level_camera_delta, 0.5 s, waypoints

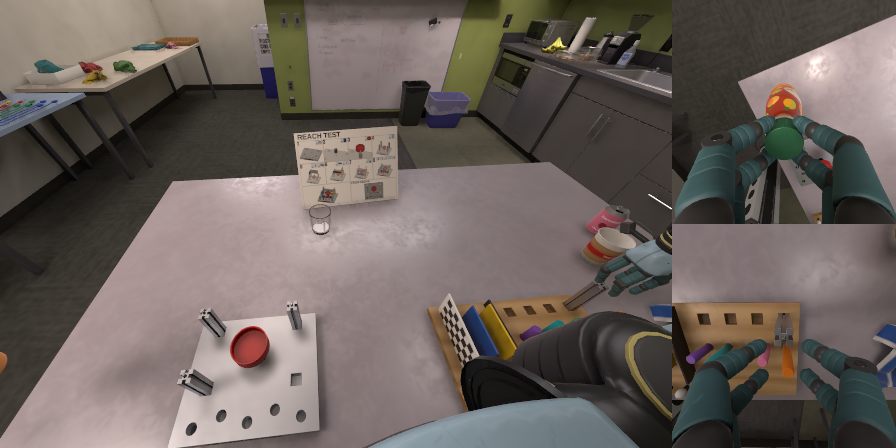R 673 503 304, 0 100 0, 100 0 10, 36, tips 19 -26 131, 19 26 131, -19 26 131, -19 -26 131. L -613 275 110, 0 100 0, 28 0 96, 16, tips 19 16 130, 19 -16 130, -19 -13 130, -19 12 130. Base. Camera 1421, 0 70 71, 100 0 0

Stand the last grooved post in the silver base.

R500566500500502500501i500500500m500500499r500500500 L500498500500500500485t499475487i506536475m507528483r507471483 B500500500
